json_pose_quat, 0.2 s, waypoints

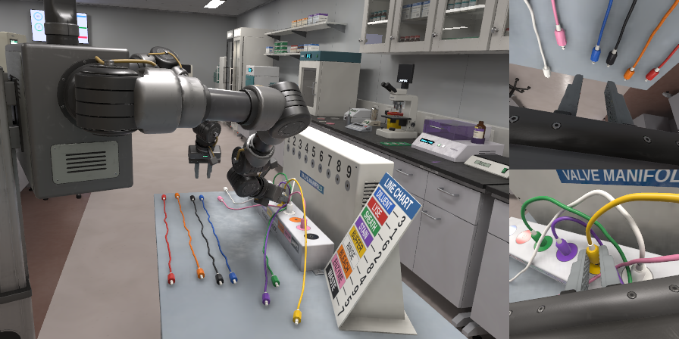R 666 7 103, 87 20 -45, 23 -97 0, 15. L 554 339 111, 15 42 -90, -94 35 0, 32. Base. Camera -117 -952 519, 55 79 -25, 83 -56 5
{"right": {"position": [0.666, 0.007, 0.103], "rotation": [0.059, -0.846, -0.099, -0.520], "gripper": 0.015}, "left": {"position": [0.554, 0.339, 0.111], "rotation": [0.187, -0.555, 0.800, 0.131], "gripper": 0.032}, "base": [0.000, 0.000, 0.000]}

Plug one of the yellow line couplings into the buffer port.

{"right": {"position": [0.666, 0.007, 0.086], "rotation": [0.059, -0.852, -0.100, -0.511], "gripper": 0.000}, "left": {"position": [0.554, 0.340, 0.111]}}
